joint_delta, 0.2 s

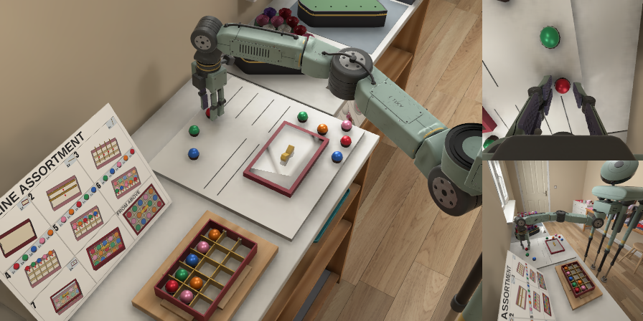R joints 31 96 -94 45 98 -91 -61, 910 -97 45, 0 0 -100, 97 -25 0, 38. Torso joints 605. Base. Camera 221 900 1183, 34 -57 -75, -86 -51 0

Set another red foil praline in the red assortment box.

R500500500500500500500486 B500500500
